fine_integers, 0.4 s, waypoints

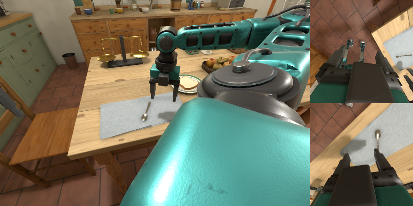R 253 -438 123, 1 0 -100, 95 31 1, 75. L 451 -42 242, 0 0 -100, 0 -100 0, 94. Camera 82 -72 446, 37 -65 -67, -87 -50 0
25320,-43844,12323,18423,25365,60,7456,45054,-4182,24227,31414,31,-13,9400

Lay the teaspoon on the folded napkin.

24864,-43877,12623,18239,25491,30,7456,45069,-4193,24229,31410,34,-12,9400
